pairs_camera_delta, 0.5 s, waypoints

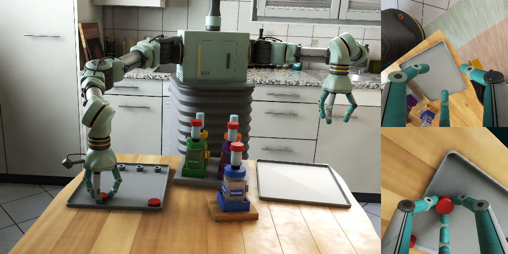R -258 199 1090, -4 96 28, 0 -28 96, 30, tips 0 -23 145, 20 12 145, -20 11 145. L 488 -32 1297, -4 96 28, 100 6 -8, 69, tips 0 43 147, 37 -21 146, -37 -21 146. Base. Camera 525, 4 -96 -28

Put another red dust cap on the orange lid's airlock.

R: position x=+16 y=-31 z=+1 grip=-16 thumb thumb_x=+0 thumb_y=+11 thumb_z=-4 index index_x=-13 index_y=-7 index_z=-5 middle middle_x=+13 middle_y=-7 middle_z=-6 | L: position x=+0 y=+0 z=+0 grip=+1 thumb thumb_x=+0 thumb_y=+0 thumb_z=+0 index index_x=+1 index_y=-1 index_z=+0 middle middle_x=+0 middle_y=+0 middle_z=+0 | base forward=+0 left=+0 turn_left=+0.0
